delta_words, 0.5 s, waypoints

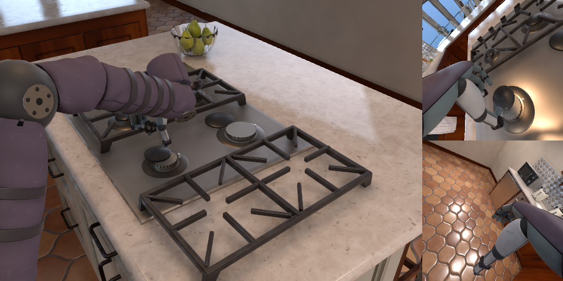R 159 408 8, 0 100 0, 98 0 -21, 114, tips 15 -24 137, 21 109 141, 4 109 141, -13 110 136, -28 111 118. L -153 565 863, 0 100 0, 61 0 -79, 36, tips 15 -6 129, 15 -79 130, 7 -35 80, -9 -32 70, -22 -32 63. Camera 635, -1 55 83, 100 2 0

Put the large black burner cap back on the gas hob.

R right 0 L near 1 tipaway 0 open 35t499522510i506476510m498465552r500500500l500500500
